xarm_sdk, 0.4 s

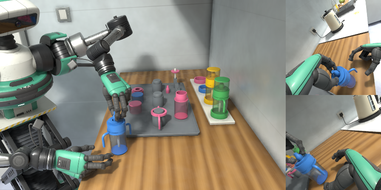R 548 27 47, -2 94 -34, 100 3 0, 74, tips 15 2 124, 24 91 125, 6 91 125, -10 40 66, -22 39 60. L 537 116 143, 3 -3 -100, -98 18 -4, 19, tips 14 -31 124, 24 -67 126, 6 -64 125, -10 -42 56, -22 -41 51. Base. Camera 1083 -320 516, -63 66 -41, 74 67 -5
right.set_servo_cartesian([547.7, 27.2, 46.7, 179.4, -70.2, 92.0])
right.set_gripper_position(656)
right.move_thumb(14.9, 2.0, 124.1)
right.move_index(24.2, 91.0, 125.0)
right.move_middle(6.1, 91.2, 125.0)
right.move_ring(-10.1, 40.2, 65.8)
right.move_little(-21.5, 39.1, 60.2)
left.set_servo_cartesian([536.7, 116.5, 142.8, -178.0, -1.6, -100.7])
left.set_gripper_position(170)
left.move_thumb(14.4, -31.3, 124.0)
left.move_index(23.9, -67.3, 125.7)
left.move_middle(5.5, -63.6, 124.9)
left.move_ring(-10.0, -41.9, 56.5)
left.move_little(-22.1, -41.4, 51.4)
base.move(0.0, 0.0, 0.0)

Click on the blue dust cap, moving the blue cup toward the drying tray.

right.set_servo_cartesian([547.5, 27.3, 46.4, 179.4, -70.2, 92.0])
right.set_gripper_position(658)
right.move_thumb(15.2, 1.8, 124.0)
right.move_index(24.1, 90.4, 125.0)
right.move_middle(6.1, 90.5, 125.0)
right.move_ring(-10.2, 40.3, 65.7)
right.move_little(-21.4, 38.8, 60.2)
left.set_servo_cartesian([536.6, 116.9, 152.6, -178.0, -1.6, -100.7])
left.set_gripper_position(214)
left.move_thumb(15.3, -27.1, 124.0)
left.move_index(23.8, -66.6, 125.2)
left.move_middle(6.5, -66.4, 124.9)
left.move_ring(-10.0, -40.2, 62.5)
left.move_little(-21.1, -39.3, 58.6)
